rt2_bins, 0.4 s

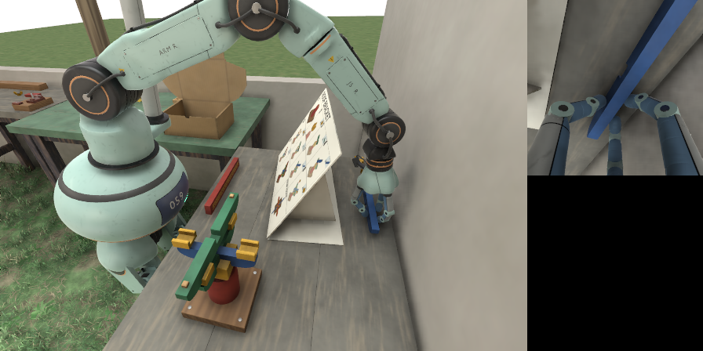R 626 96 28, 14 0 -99, 99 4 14, 29, tips 0 -23 147, 20 11 146, -19 11 147. Base. Camera 477 -486 527, -22 79 -57, 97 25 -3

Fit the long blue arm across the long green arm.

0 128 128 128 128 128 128 214 128 125 128 124 126 128 132 125 128 128 128 128
